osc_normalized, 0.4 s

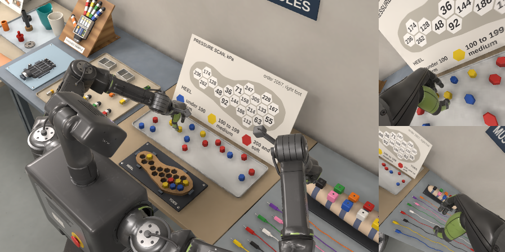R 423 -332 359, -18 3 -98, 98 -2 -18, 38, tips 15 21 124, 24 73 125, 6 73 125, -10 40 66, -21 39 59. L 590 284 42, 0 0 -100, -95 -30 0, 19, tips 15 -23 124, 15 -71 125, 7 -43 74, -10 -40 66, -21 -39 60. Base. Camera -285 -708 1373, 48 51 -71, 70 -71 -4

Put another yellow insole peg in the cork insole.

[0.000, -0.002, 0.000, 0.000, 0.000, 0.000, 0.22, 0.000, 0.000, 0.000, 0.000, 0.000, 0.000, 0.000, 0.000, 0.000, 0.000, 0.000, 0.000, 0.000, 0.000, 0.000, -0.013, -0.003, -0.078, 0.000, 0.001, -0.007, 0.78, 0.001, -0.021, 0.000, 0.001, 0.035, 0.001, 0.000, 0.000, 0.000, 0.000, 0.000, 0.000, 0.000, 0.000, 0.000, 0.000, 0.000, 0.000]
